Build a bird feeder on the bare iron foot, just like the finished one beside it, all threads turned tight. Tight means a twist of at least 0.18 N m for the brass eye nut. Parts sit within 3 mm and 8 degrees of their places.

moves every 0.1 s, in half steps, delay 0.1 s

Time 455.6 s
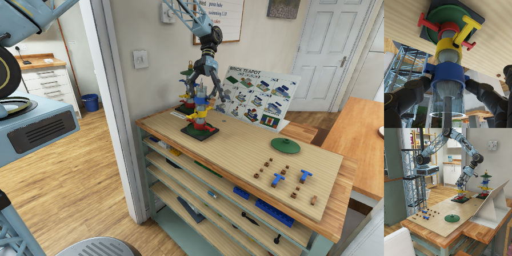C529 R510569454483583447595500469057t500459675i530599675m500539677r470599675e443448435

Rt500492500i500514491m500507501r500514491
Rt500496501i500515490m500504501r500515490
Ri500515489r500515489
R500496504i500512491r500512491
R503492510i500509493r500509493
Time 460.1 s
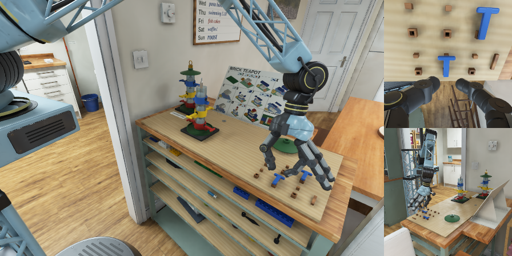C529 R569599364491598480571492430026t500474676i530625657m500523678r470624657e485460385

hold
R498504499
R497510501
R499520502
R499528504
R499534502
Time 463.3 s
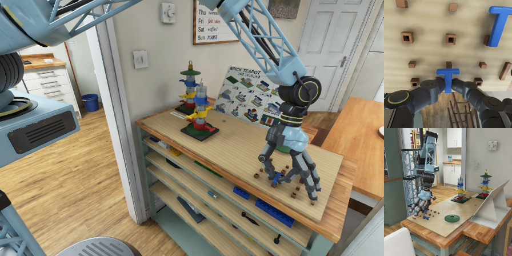C529 R568607365491598480572492431005t500485675i530605670m500513678r470606671e485463386

R459442544503486499500i500493504
R445438558503480499500
R437436566503478497500i500496503r500499500
R436436569503478499500
R436436569503478499500
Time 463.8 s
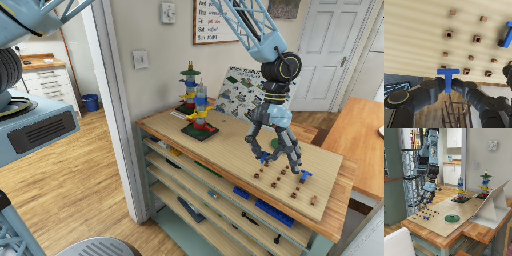C529 R557593377496598481580492441005t500485675i530597675m500513678r470599675e474448391

R434438569503478499500i500498501r500497501
R433438570504476500500
R434436569504476501500e432438497
R437436567504478501500r500497501
R437438567503478499500
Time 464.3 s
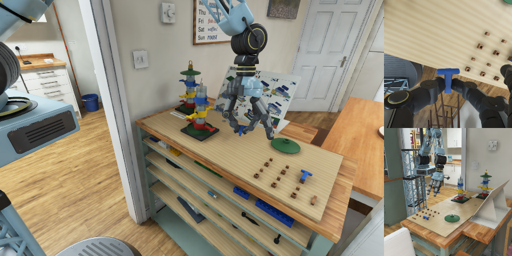C529 R541577395502599483591491459005t500485675i530595676m500513678r470597675e456430394

R433438570503478499500
R433438570502476501500
R435440571504472501500
R436446574501468503500
R433450577499464502500
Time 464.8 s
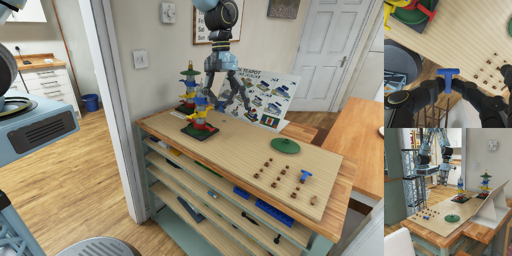C529 R522560414507599487598491482005t500485675i530595676m500513678r470594676e434415392

R433454581497458501500
R433456583496454500500
R433458583496452500500
R433458583496452500500
R435462582496452500500
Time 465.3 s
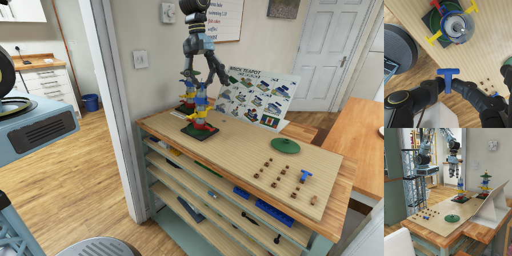C529 R505548435512599488597491522005t500485675i530595677m500513678r470594676e420408392

R450472583494452500500
R469488584494450498500
R493510577496452499500
R512528567496458499500e531520530
R521536549496468499500
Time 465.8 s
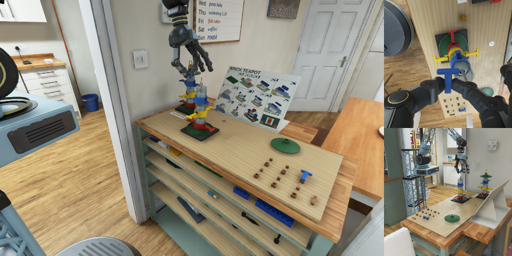C529 R496544456518598490579492561005t500485675i530595677m500513678r470594676e419410397

R519534533499478497500
R510526517501488498500
R504514506
R502508501
hold
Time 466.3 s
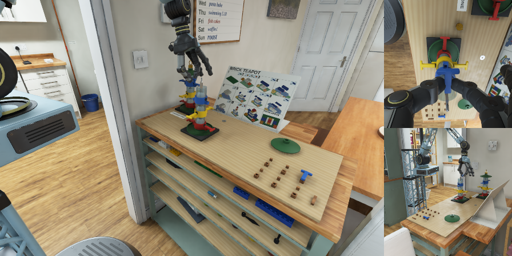C529 R500551462521597491570492571005t500485675i530595677m500513678r470594676e423413401

hold
hold
hold
R501512498
R501526498
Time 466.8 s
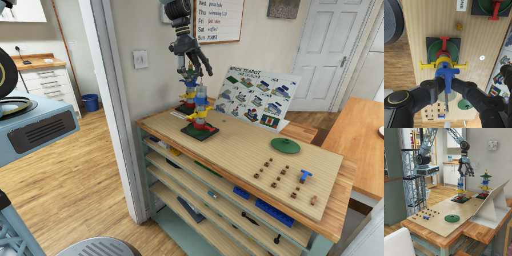C529 R500552462521597491570492571005t500485675i530595677m500513678r470594676e423413401

R501544498498502499500
R501556498498504499500
R500556500
R500548500500502500500
R500534500
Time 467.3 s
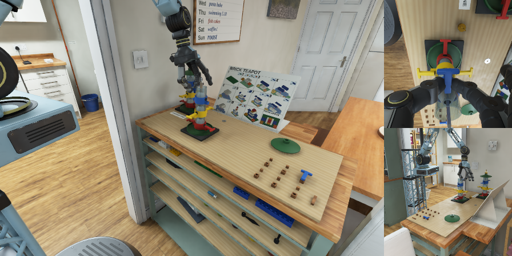C529 R500565462521597490571492570005t500485675i530595677m500513678r470594676e428418408

R500524500
R500516500
R501512498
R501508498
R500506500
